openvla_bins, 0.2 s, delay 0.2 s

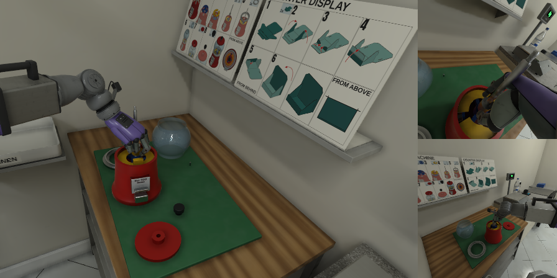R -219 28 822, -8 70 71, 92 33 -22, 31, tips 15 24 122, 24 70 123, 6 70 123, -8 30 75, -18 32 67. Base. Camera 646, 12 -85 -51

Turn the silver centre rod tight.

128 128 128 138 58 86 85 128 128 128 128 128 128 128 128 128 128 128 128 128 128 129 128 128 128
